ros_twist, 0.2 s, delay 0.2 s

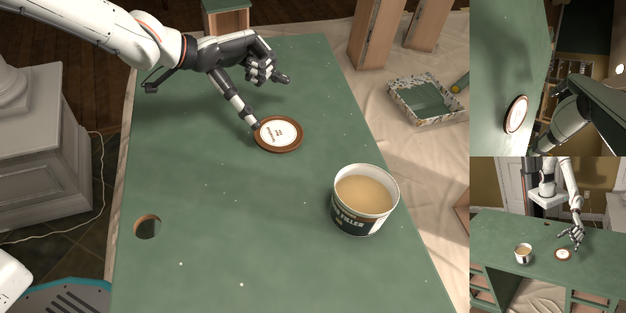R 701 -309 867, 3 -82 -57, 100 4 0, 97, tips 21 -16 175, 22 143 178, 9 62 106, -14 57 94, -30 55 85. Camera 151 -553 1388, 55 34 -77, 49 -87 -4

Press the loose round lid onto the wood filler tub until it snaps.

twist: {linear: {x: -0.015, y: -0.050, z: -0.116}, angular: {x: 0.00, y: 0.00, z: 0.00}}
gripper: {position: 0.090}
thumb: {thumb_x: 0.001, thumb_y: 0.006, thumb_z: 0.003}
index: {index_x: 0.000, index_y: -0.023, index_z: 0.008}
middle: {middle_x: 0.000, middle_y: 0.000, middle_z: 0.000}
ring: {ring_x: 0.000, ring_y: 0.005, ring_z: -0.002}
little: {little_x: 0.000, little_y: 0.000, little_z: 0.000}
